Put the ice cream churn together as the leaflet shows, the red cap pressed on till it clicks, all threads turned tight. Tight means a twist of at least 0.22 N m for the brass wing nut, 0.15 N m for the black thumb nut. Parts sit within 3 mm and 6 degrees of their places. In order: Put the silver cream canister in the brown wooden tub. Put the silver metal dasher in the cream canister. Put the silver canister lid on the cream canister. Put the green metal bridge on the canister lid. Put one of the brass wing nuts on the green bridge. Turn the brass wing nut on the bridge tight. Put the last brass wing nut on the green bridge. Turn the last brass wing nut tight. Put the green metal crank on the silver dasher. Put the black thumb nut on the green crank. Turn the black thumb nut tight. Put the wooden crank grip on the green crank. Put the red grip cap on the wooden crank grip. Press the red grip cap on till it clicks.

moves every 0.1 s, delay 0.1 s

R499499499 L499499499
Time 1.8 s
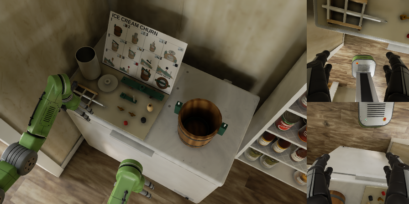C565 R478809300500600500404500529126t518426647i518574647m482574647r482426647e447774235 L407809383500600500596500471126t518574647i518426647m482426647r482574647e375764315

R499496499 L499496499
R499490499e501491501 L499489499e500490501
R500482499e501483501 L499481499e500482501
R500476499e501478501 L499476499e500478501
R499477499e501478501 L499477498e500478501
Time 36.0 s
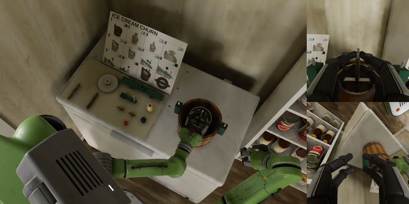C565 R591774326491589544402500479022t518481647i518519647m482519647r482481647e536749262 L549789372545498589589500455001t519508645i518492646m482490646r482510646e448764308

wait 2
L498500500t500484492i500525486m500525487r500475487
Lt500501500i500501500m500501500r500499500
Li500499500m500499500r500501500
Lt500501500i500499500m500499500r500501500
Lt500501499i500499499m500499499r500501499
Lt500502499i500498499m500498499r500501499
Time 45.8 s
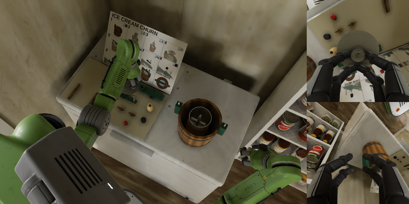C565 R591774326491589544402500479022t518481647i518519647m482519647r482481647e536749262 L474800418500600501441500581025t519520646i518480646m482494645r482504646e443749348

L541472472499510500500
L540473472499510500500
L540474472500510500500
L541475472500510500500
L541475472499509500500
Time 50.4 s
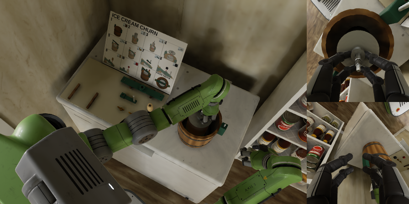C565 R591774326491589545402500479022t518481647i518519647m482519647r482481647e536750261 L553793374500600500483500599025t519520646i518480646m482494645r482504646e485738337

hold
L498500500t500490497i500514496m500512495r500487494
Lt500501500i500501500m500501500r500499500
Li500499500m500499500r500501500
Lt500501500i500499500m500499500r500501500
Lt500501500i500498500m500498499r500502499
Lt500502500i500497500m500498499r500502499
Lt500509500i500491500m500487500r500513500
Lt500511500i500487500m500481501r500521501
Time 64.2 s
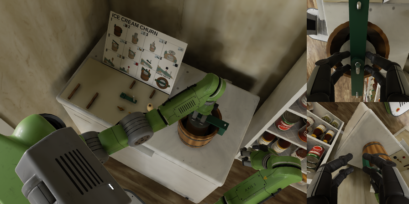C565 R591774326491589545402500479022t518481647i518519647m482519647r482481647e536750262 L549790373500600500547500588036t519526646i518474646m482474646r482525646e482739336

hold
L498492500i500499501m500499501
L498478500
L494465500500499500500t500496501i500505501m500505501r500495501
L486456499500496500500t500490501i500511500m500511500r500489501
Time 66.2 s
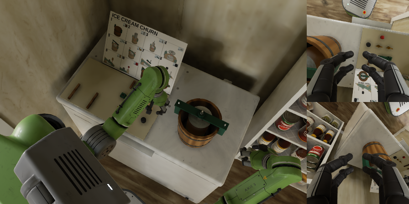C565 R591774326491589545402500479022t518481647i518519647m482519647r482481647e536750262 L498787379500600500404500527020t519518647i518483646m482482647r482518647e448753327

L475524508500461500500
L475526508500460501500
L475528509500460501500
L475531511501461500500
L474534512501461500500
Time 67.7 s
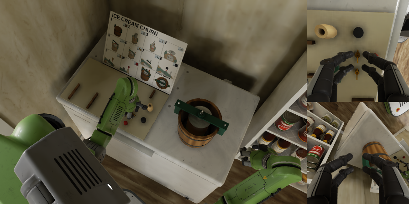C565 R591774326491589544402500479022t518481647i518519647m482519647r482481647e536750262 L470829392500600500454500411020t519518647i518482647m482482647r482518647e436780324

hold
L500500500
hold
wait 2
L499506499
L499513499500501501500
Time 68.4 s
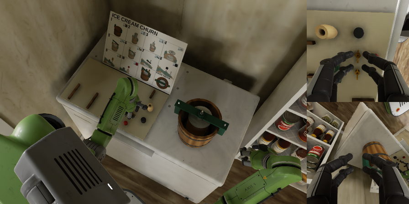C565 R591774326491589544402500479022t518481647i518519647m482519647r482481647e536750262 L470829392500600500454500411020t519518647i518482647m482482647r482518647e436780324

L499515499
L500513499
L500508499
hold
hold
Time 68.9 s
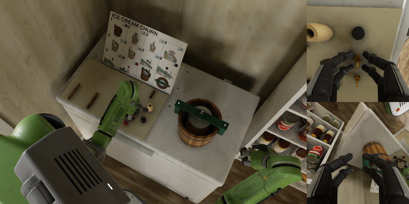C565 R591774326491589544402500479022t518481647i518519647m482519647r482481647e536750262 L470836392499600500453499412020t519518647i518482647m482482647r482518647e436781324

Lt500497500i500503500m500503500r500497500
Lt500495500i500505500m500505500r500495500
Lr500494500
Lt500495500i500505500m500505500r500494500
Lt500495500i500505500m500505500r500494500
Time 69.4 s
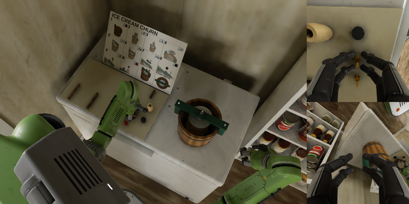C565 R591774326491589544402500479022t518481647i518519647m482519647r482481647e536750262 L470836392499600500453500412011t519513647i518487647m482487647r482513647e436781324

Lt500495500i500505500m500505500r500494500
Lt500495500i500505500m500505500r500494500
Lt500495500i500505500m500505500r500495500
Lt500494497i500509496m500509496r500490495
Lt500482490i500527484m500527484r500473483
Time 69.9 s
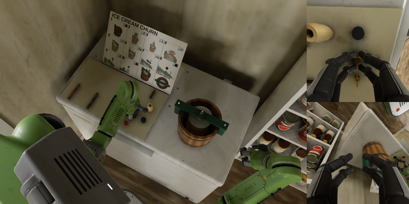C565 R591774326491589544402500479022t518481647i518519647m482519647r482481647e536750262 L470836392499600500453500412000t519508647i518491647m482491648r482507648e436781324

Lt499472480i500540469m500540469r500460468
Lt499469478i500543465m500543465r500457464
Lt500470479i500542466m500542466r500458465
Lt500471480r500458467
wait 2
L501487498
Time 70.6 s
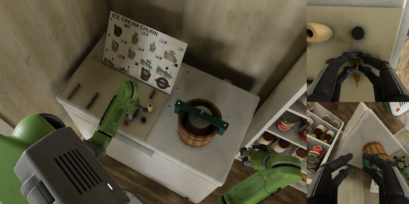C565 R591774326491589544402500479022t518481647i518519647m482519647r482481647e536750262 L470836392499600500453500412000t519506645i518493646m482493646r482506646e436781324

L505474496
L512464491500501500500
L520460486500502500500
L527458483500503500500
L530459482499504500500
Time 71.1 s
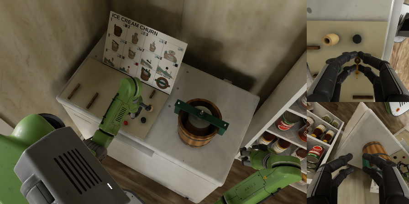C565 R591774326491589544402500479022t518481647i518519647m482519647r482481647e536750262 L475822389500600501452500412000t519506645i518493646m482493646r482506646e438779324

L533461482499504500500
L534463482499505500500
L535464482500506500500
L536465483500506499500
L539466484500505499500
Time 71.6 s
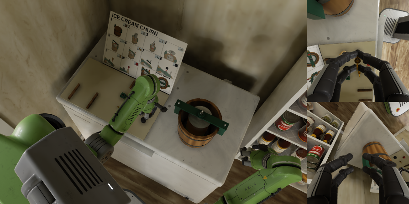C565 R591774326491589544402500479022t518481647i518519647m482519647r482481647e536750262 L495800379499600501444500417000t519506645i518493646m482493646r482506646e447764326

L540468484500506499500
L541469485500506499500
L542472485499506500500
L544474485499506500500
L544476486500506499500
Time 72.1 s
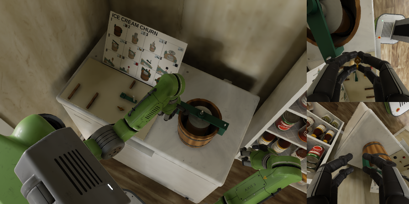C565 R591774326491589544402500479022t518481647i518519647m482519647r482481647e536750262 L515786372499600500436500423000t519506645i518493646m482493646r482506646e458751329

L545478486500506499500
L546480487500506499500
L547483488500506499500
L549486488500505499500
L550490489500505499500
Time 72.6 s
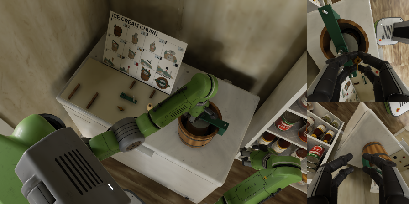C565 R591774326491589544402500479022t518481647i518519647m482519647r482481647e536750262 L541775365499600500428499431000t519506645i518493646m482493646r482506646e477739331

L550495491500504498500
L548503492501503498500
L544510494501502498500
L532517496
L519519498500500498500
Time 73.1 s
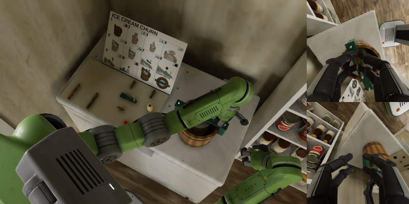C565 R591774326491589544402500479022t518481647i518519647m482519647r482481647e536750262 L567775360498600500423499436000t519506645i518493646m482493646r482506646e498730333

L507514499
hold
hold
L497500501
hold
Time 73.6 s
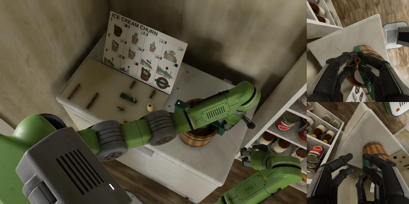C565 R591774326491589544402500479022t518481647i518519647m482519647r482481647e536750261 L573780360499600500423500436000t519506645i518493646m482493646r482506646e501727333

hold
L497500501
L496501502500500499500
L496504501
L496507500
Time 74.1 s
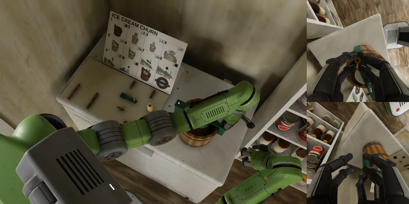C565 R591774326491589545402500479022t518481647i518519647m482519647r482481647e536750261 L573781360500600500423500436000t519506645i518493646m482493646r482506646e501728333

L497508499
L498507500
L498504499
hold
L498501500
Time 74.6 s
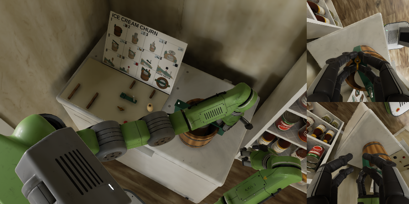C565 R591774326491589545402500479022t518481647i518519647m482519647r482481647e536750262 L573784360500600500423500436000t519506645i518493646m482493646r482506646e500730333

hold
L498501500500504500500
L497501500500523500500
L497501500500544500500
L497501500500555500500
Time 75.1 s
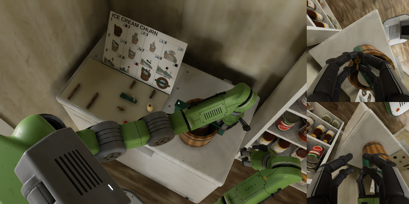C565 R591774326491589545402500479022t518481647i518519647m482519647r482481647e536750262 L573784360501600500411501454000t519506645i518493646m482493646r482506646e500730333

L497501500500558500500
L498501500500558500500
L498501500500558500500
L498501500501558500500
L498501500501558500500
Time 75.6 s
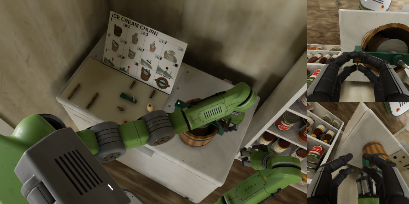C565 R591774326491589545402500479022t518481647i518519647m482519647r482481647e536750262 L573785360501600500416501554000t519506645i518493646m482493646r482506646e500728333

L498501500500558500500
L498501500500558500500
L498501500500558500500
L498501500501558500500
L498501500501558500500
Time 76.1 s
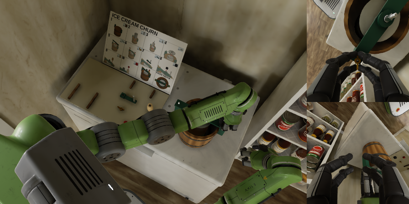C565 R591774326491589545402500479022t518481647i518519647m482519647r482481647e536750262 L573785361500600500505500600000t519506645i518493646m482493646r482506646e500726333

L498501500500558500500
L498501500500558500500
L498501500500558500500
L498501499500558500500
L498501499500558500500
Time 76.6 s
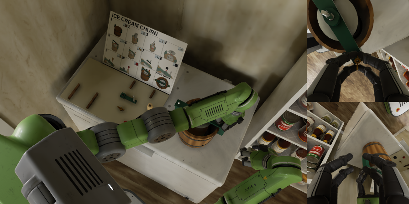C565 R591774326491589545402500479022t518481647i518519647m482519647r482481647e536750262 L573785361500600500594500535000t519506645i518493646m482493646r482506646e501721333

Re501499501 L498501499500558500500e500502500
L497501499500558499500
L497501499500558499500e499502500
L497501500500558500500t500472481i499542466m499542467e501498501
Re501499501 L497501499500558500500e502501501
